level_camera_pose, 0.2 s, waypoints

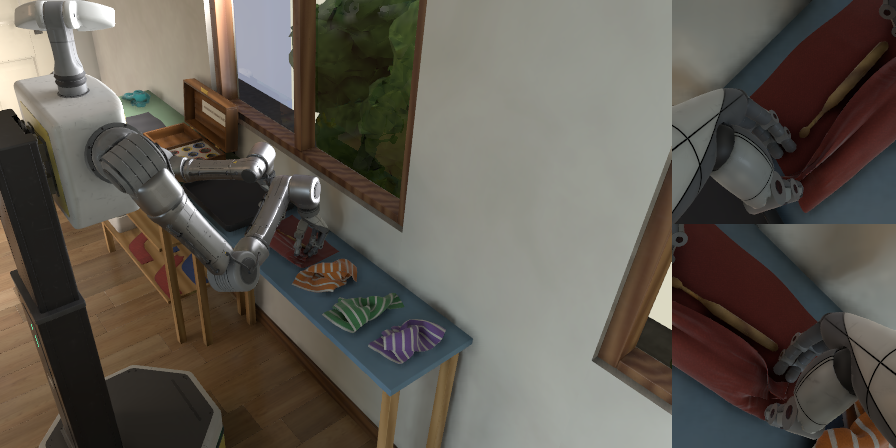R -72 1105 1489, -33 89 -31, 64 45 62, 35, tips 14 25 134, 25 76 135, 7 77 135, -11 44 69. L -197 1106 1648, -39 89 -24, -75 -46 -47, 33, tips 14 -25 134, 26 -74 136, 7 -76 136, -11 -44 70. Base. Camera 1137, 1 56 83, 100 -3 0
R482776622467589469564545562035t500500500i500500500m500500500r500500500 L451777662461589476425454453033t500500500i500500500m500500500r500500500 B500500500

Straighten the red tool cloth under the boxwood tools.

R483776623467589469564545562037t500499500r500500502 L452777663462589476424455452035i500498499m500500499r500501502
